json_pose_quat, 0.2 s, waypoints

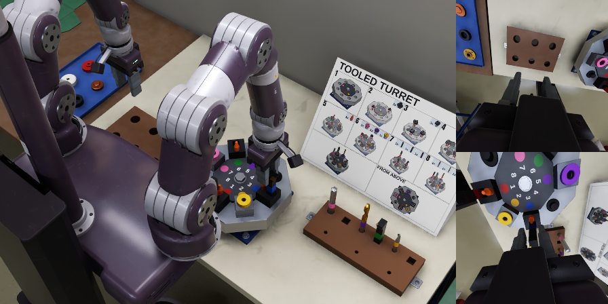R 372 -142 182, 0 0 -100, 100 1 0, 27. L 331 273 258, 0 0 -100, 1 -100 0, 45. Base. Camera -343 -682 1362, 46 43 -77, 64 -76 -4
{"right": {"position": [0.372, -0.142, 0.182], "rotation": [0.000, 0.703, 0.711, -0.001], "gripper": 0.027}, "left": {"position": [0.331, 0.273, 0.258], "rotation": [0.002, 1.000, 0.003, -0.001], "gripper": 0.045}, "base": [0.000, 0.000, 0.000]}

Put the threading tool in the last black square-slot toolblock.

{"right": {"position": [0.372, -0.142, 0.187], "rotation": [0.001, 0.708, 0.707, -0.001]}, "left": {"position": [0.331, 0.272, 0.258], "rotation": [0.005, 1.000, 0.000, 0.001]}}
